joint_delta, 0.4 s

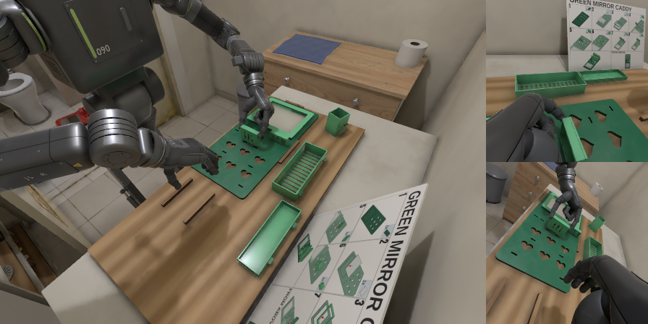R joints 72 50 -79 106 96 -57 -31, 416 -118 1004, 0 0 -100, 16 99 0, 65, tips 15 7 124, 21 87 126, 4 87 125, -13 86 122, -27 88 110. L joints 1 50 -22 119 56 -40 46, 387 154 934, -2 -70 -72, -100 3 0, 39, tips 15 -11 124, 16 -85 126, 6 -45 63, -10 -43 56, -22 -42 51. Torso joints 390. Base. Camera 748 -315 1440, -44 51 -74, 79 60 -6

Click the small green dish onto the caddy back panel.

R500500500500500500500499t500500500i500500500m500500500r500500500l499502499 L502498499500497498501484t503462491i503538491r500501500l500500500
